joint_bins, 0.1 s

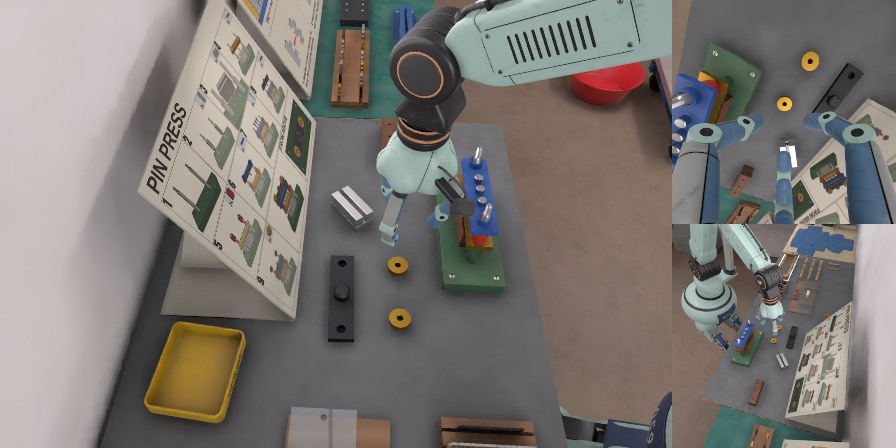R joints 8 12 100 2 56 -29, 451 -60 123, 1 0 -100, 94 35 1, 54, tips 0 -35 146, 30 17 146, -30 17 146. Torso joints 155. Base. Camera 356 408 689, 25 -58 -78, -92 -39 0

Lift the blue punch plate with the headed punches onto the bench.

139 121 132 130 131 116 112 128 126 128 130 130 128 126 130 128 128 128 128 128
